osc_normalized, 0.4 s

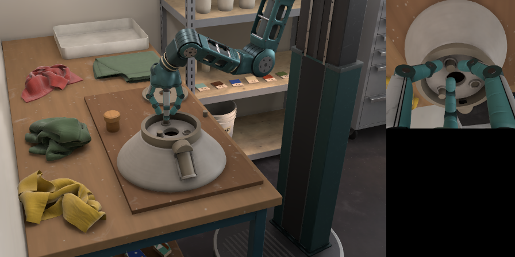R 467 -65 960, 3 2 -100, -55 83 0, 30, tips 0 -25 152, 20 11 152, -20 12 153. Base. Camera 1088 1117 1673, -45 -74 -50, -86 52 0

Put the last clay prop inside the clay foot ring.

[-0.395, -0.234, 0.067, -0.001, 0.014, -0.435, 0.60, 0.000, 0.010, 0.001, 0.000, 0.000, 0.000, 0.000, 0.000, 0.000, 0.000, 0.000, 0.000]
